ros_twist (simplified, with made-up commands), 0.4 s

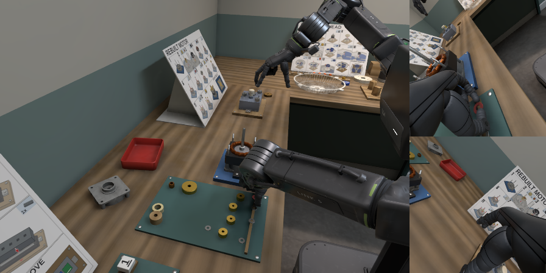R 452 -118 173, 0 0 -100, 98 18 0, 81, tips 13 -11 103, 20 88 105, 6 90 105, -8 34 56, -18 33 50. L 441 260 11, 0 0 -100, -18 98 0, 6, tips 15 -25 91, 15 -50 92, 5 -37 56, -8 -34 51, -18 -34 46. Base. Camera 433 777 482, 23 -83 -51, -96 -28 2

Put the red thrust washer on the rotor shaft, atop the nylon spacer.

right_twist: {linear: {x: 0.000, y: 0.000, z: 0.000}, angular: {x: 0.00, y: 0.00, z: 0.00}}
right_gripper: {position: 0.081}
right_thumb: {thumb_x: 0.000, thumb_y: 0.000, thumb_z: 0.000}
right_index: {index_x: 0.000, index_y: 0.000, index_z: 0.000}
right_middle: {middle_x: 0.000, middle_y: 0.000, middle_z: 0.000}
right_ring: {ring_x: 0.000, ring_y: 0.000, ring_z: 0.000}
right_little: {little_x: 0.000, little_y: 0.000, little_z: 0.000}
left_twist: {linear: {x: 0.000, y: 0.000, z: 0.000}, angular: {x: 0.00, y: 0.00, z: 0.00}}
left_gripper: {position: 0.016}
left_thumb: {thumb_x: -0.003, thumb_y: 0.012, thumb_z: 0.001}
left_index: {index_x: -0.003, index_y: -0.018, index_z: 0.000}
left_middle: {middle_x: 0.000, middle_y: 0.000, middle_z: 0.010}
left_ring: {ring_x: 0.000, ring_y: 0.000, ring_z: 0.008}
left_little: {little_x: 0.000, little_y: 0.002, little_z: 0.005}
cmd_vel: {linear: {x: 0.000, y: 0.000}, angular: {z: 0.000}}
